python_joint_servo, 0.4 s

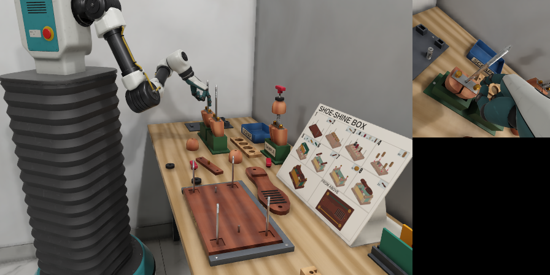R joints -7 26 119 -2 -95 61, 355 -391 180, -6 8 -100, 57 -82 -10, 0, tips 33 78 95, 29 110 121, 5 41 63, -10 38 59, -22 37 54. Torso joints 453. Base. Camera -1015 -950 536, 88 33 -33, 35 -94 -1
arm.servo_j([-0.129, 0.445, 2.075, -0.040, -1.658, 1.073])
arm.gripper.move(0.000)
arm.move_thumb(0.033, 0.078, 0.095)
arm.move_index(0.029, 0.110, 0.121)
arm.move_middle(0.005, 0.041, 0.063)
arm.move_ring(-0.010, 0.038, 0.059)
arm.move_little(-0.022, 0.037, 0.054)
torso.move(0.453)
base.move(0.000, 0.000, 0.000)

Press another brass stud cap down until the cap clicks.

arm.servo_j([-0.148, 0.419, 2.057, -0.072, -1.617, 1.071])
arm.move_middle(0.005, 0.040, 0.064)
arm.move_ring(-0.010, 0.037, 0.059)
arm.move_little(-0.022, 0.038, 0.055)
